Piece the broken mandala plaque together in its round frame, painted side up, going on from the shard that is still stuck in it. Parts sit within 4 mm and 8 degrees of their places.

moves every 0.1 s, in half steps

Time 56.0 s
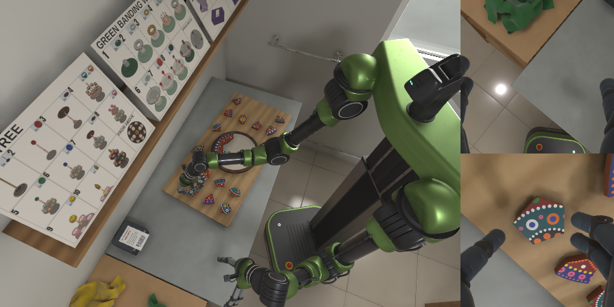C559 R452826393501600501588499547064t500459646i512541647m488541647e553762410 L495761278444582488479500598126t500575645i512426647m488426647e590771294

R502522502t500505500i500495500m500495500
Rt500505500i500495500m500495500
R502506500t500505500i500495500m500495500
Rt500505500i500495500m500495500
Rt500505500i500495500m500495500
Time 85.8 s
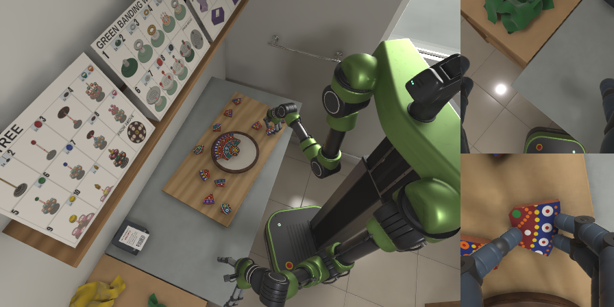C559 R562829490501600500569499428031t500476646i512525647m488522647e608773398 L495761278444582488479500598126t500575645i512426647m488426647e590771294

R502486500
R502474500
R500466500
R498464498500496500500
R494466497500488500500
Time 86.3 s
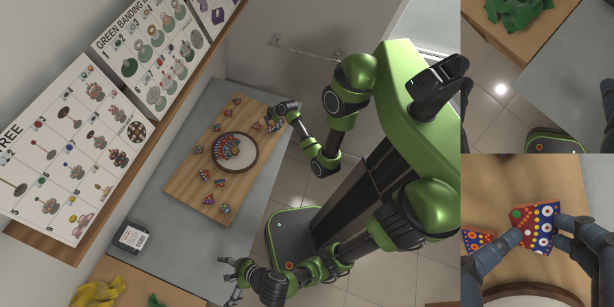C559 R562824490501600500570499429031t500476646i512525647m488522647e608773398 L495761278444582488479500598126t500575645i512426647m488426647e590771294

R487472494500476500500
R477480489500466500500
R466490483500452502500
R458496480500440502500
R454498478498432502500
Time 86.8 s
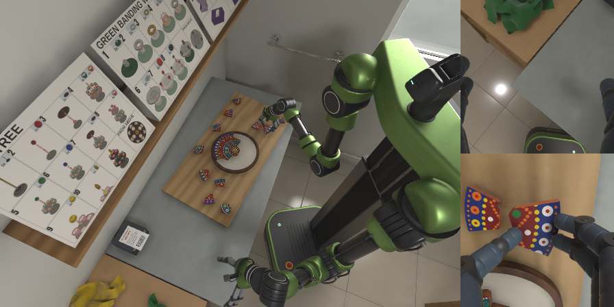C559 R555821486501600500589500455031t500476646i512525647m488522647e607774400 L495761278444582488479500598126t500575645i512426647m488426647e590771294

R454498478500430500500
R452498478500430500500
R452500478500430502500
R452498478498428502500
R452498478498428502500
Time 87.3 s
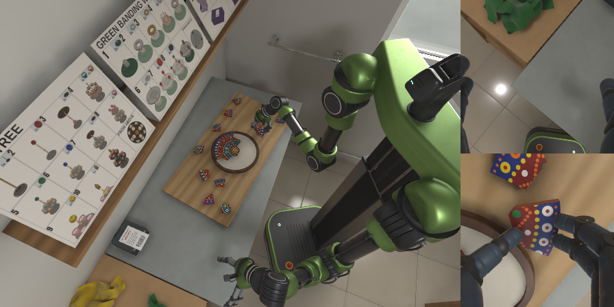C559 R544821481501600500600499508031t500476646i512525647m488522647e605775407 L495761278444582488479500598126t500575645i512426647m488426647e590771294

R452498478498430500500
R452498478500430500500
R453498476500430500500
R453498476498430502500
R453500476498430502500
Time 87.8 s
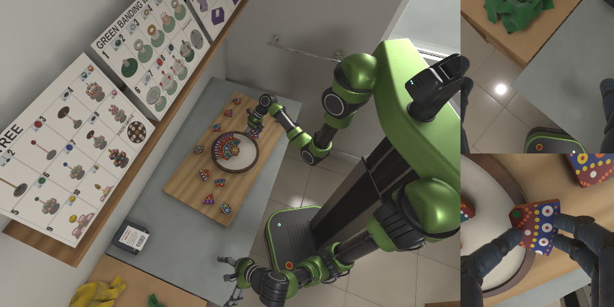C559 R534821476501600501582499558031t500476646i512525647m488522647e600775416 L495761278444582488479500598126t500575645i512426647m488426647e590771294

R452500478498432502500
R458502478498440500500
R464500483500450500500
R476502487500464500500
R487500492500478500500
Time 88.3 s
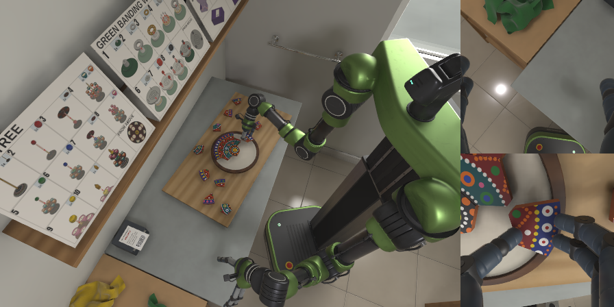C559 R525821472500600501553499585031t500476646i512525647m488522647e593774423 L495761279444582488479500598126t500575645i512426647m488426647e590771294

R495500495498488500500
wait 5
R502498500
hold
hold
R504502502
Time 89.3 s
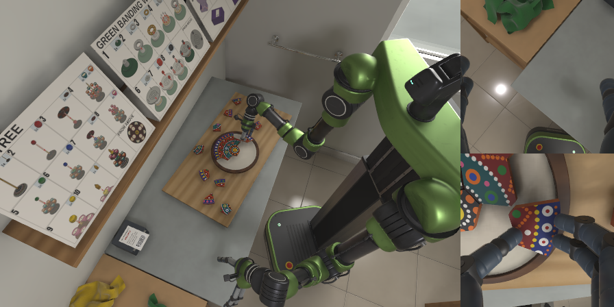C559 R525821472501600500550500587031t500476646i512525647m488522647e592774424 L495761278444582488479500598126t500575645i512426647m488426647e590771294

R506508503502502500500
R506512501
R504512499
R500510498
R498506500
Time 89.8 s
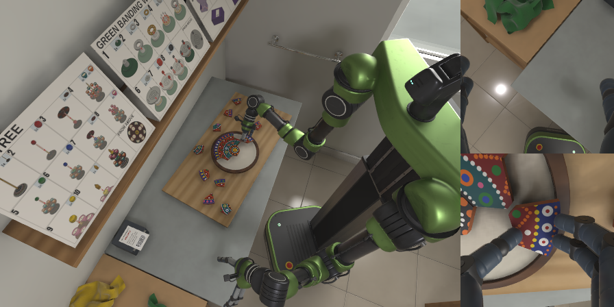C559 R525824472501600501551499586031t500476646i512525647m488522647e592774424 L495761278444582488479500598126t500575645i512426647m488426647e590771294

R498502500
R498500500
R500500498
R500502498
R502506498
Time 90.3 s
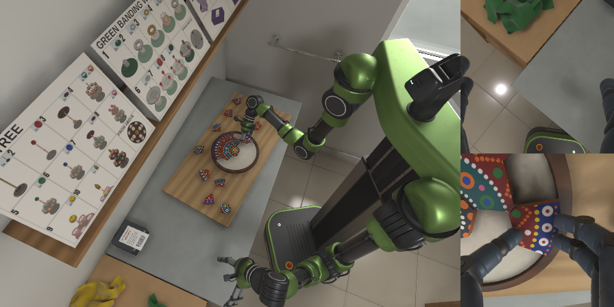C559 R524825472501600501551499586031t500476646i512525647m488522647e592774424 L495761278444582488479500598126t500575645i512426647m488426647e590771294

R502510500
R502508500
R502504500
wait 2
R502498498
R500498498500498502500
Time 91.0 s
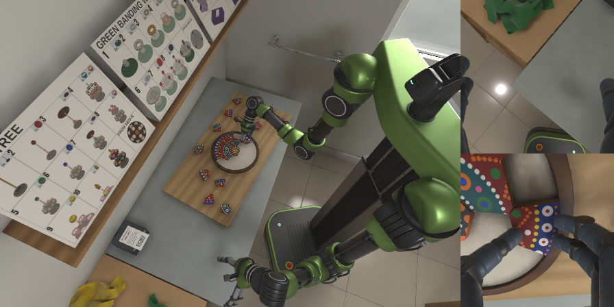C559 R525826472501600501551499586031t500476646i512525647m488522647e592774424 L495761278444582488479500598126t500575645i512426647m488426647e590771294

hold
hold
R502498498
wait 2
R502496500t500507498i500494499m500494498
R502494500t500498499i500502499m500503499
R502486500t500488500i500510500m500512500
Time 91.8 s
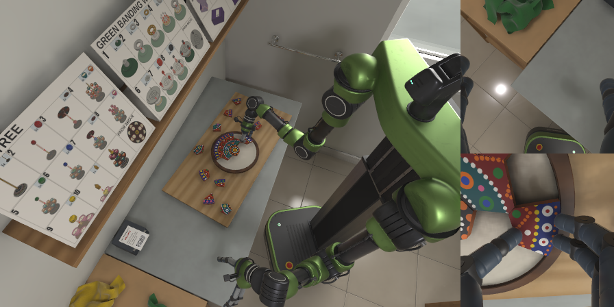C559 R524826472500600500550500587032t500475645i512526646m488523647e592774424 L495761278444582488479500598126t500575645i512426647m488426647e590771294

R500480500t500485500i500513500m500516500
R493478505500498500500
R482480512500494500500
R462486525500488500500
R441490539500480500500
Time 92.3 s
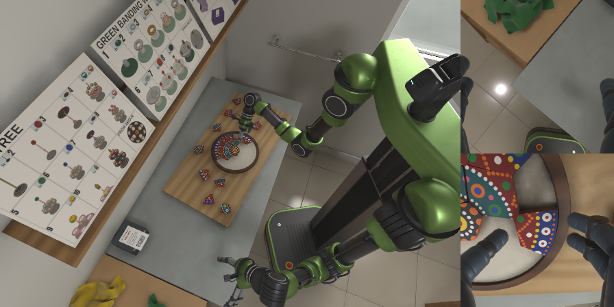C559 R520822474500600501546500589060t500461645i512538647m488538647e589773427 L495761278444582488479500598126t500575645i512426647m488426647e590771294

R414496555500472500500
R394498569500466500500
R381500577500462500500
R381502577500462500500
R394506567500468500500
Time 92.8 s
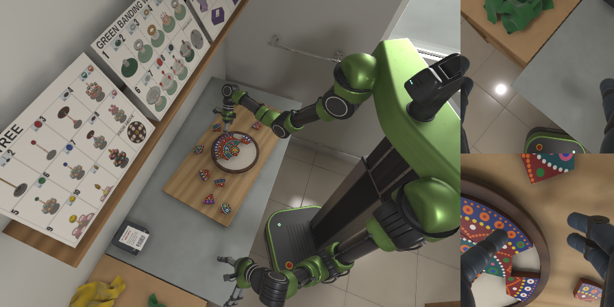C559 R498823488501600500524500597060t500461645i512538647m488538647e566762446 L495761279444582488479500598126t500575645i512426647m488426647e590771294

R414508553502474500500
R441508537502482502500
R465506524502488502500
R485502510
R496500503500496500500
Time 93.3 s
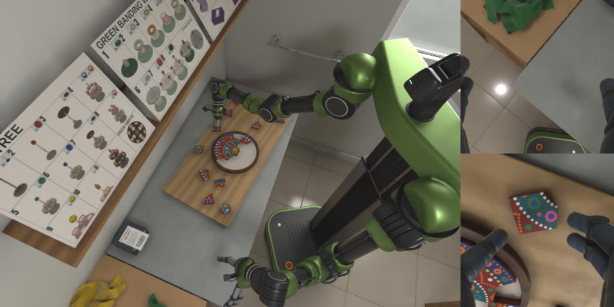C559 R485825496500600500511500599060t500461645i512538647m488538647e550747458 L495761279444582488479500598126t500575645i512426647m488426647e590771294

hold
hold
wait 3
R502496496
hold
R502496496
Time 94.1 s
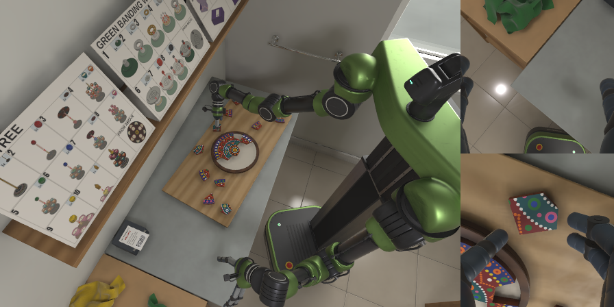C559 R485825496500600500510500600060t500461645i512538647m488538647e550746459 L495761279444582488479500598126t500575645i512426647m488426647e590771294

hold
hold
R502510498t500504500i500496500m500496500
R504522499t500505500i500495500m500495500
R504526499t500505500i500495500m500495500
R502520498t500505500i500495500m500495500
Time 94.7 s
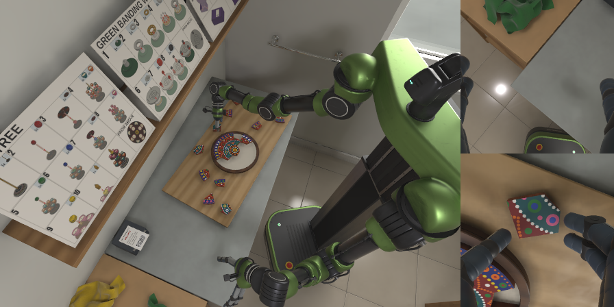C559 R485828496501600500510500600052t500465645i512534647m488534647e549745460 L495761279444582488479500598126t500575645i512426647m488426647e590771294

R502512498t500505500i500495500m500494500
Rt500505500i500495500m500494500
Rt500505500i500495500m500494500
Rt500505500i500495500m500494500
Rt500505500i500495500m500494500
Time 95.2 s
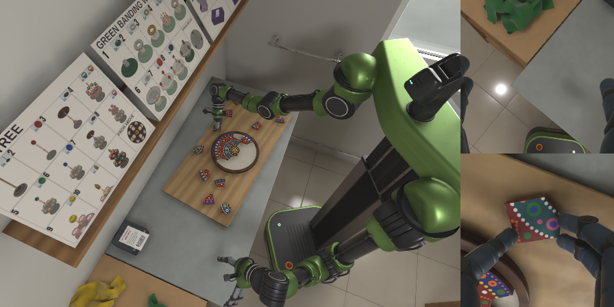C559 R485830496500600500510500600039t500472645i512529647m488527647e548744460 L495761279444582488479500598126t500575645i512426647m488426647e590771294

Rt500505500i500494500m500494500
Rt500505500i500494500m500494500
Rt500501500i500499500m500497500
R502500496t500504499i500497499m500496499
Rt500507498i500494498m500494498
Rt500510497i500492498m500492497
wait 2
R502492496
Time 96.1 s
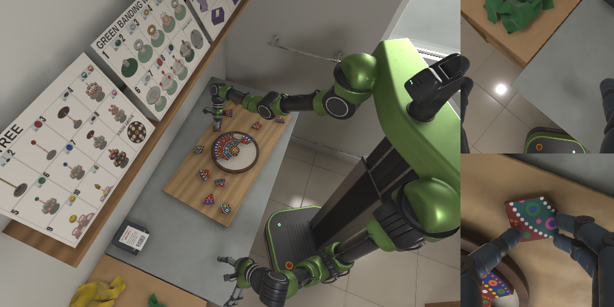C559 R485829496500600500510499600032t500475646i512525647m488524647e548744460 L495761279444582488479500598126t500575645i512426647m488426647e590771294

R502484496
R502472498
R502464496
R505462491500504502500
R511464479500508502500
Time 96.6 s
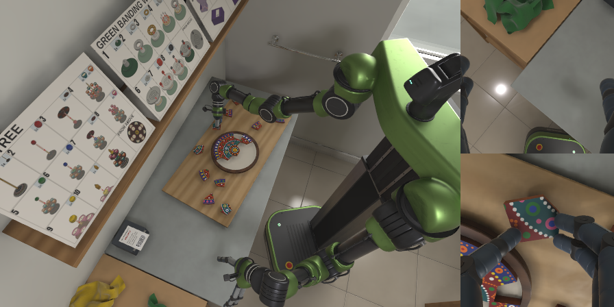C559 R485823495500600500511500599032t500475646i512525647m488524647e550747458 L495760279444582488479500598126t500575645i512426647m488426647e590771294

R519472460500516500500
R526480439500522500500
R535490414500532500500
R544494395500540500500
R550498381500544500500
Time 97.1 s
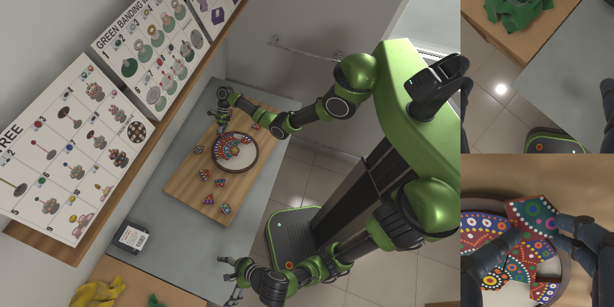C559 R492820479500600501532499595032t500475646i512525647m488524647e564762444 L495761279444582488479500598126t500575645i512426647m488426647e590771294

R552498378500544500500
R552498378500542500500
R550498377500542500500
R550500379498540500500
R550502381498538502500
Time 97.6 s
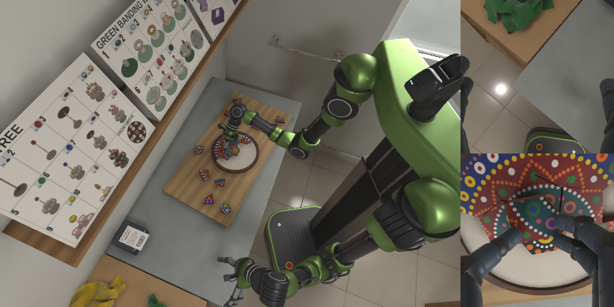C559 R502820455501600501558499582032t500475646i512525647m488524647e585773424 L495761278444582488479500598126t500575645i512426647m488426647e590771294

R544502397498530502500
R537502414500524500500
R526502441500516500500
R517502462500510500500
R509500481
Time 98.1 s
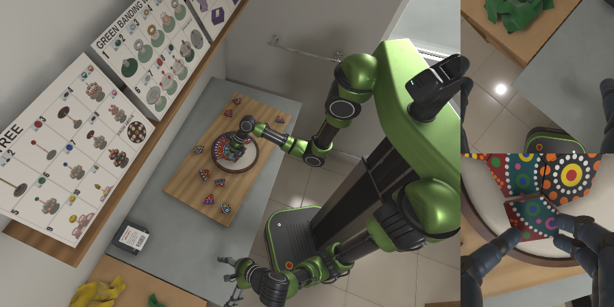C559 R510821438500600501571499570032t500475646i512525647m488524647e600775415 L495761278444582488479500598126t500575645i512426647m488426647e590771294

hold
hold
R502500500
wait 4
R502500502
R502500502500502500500
hold
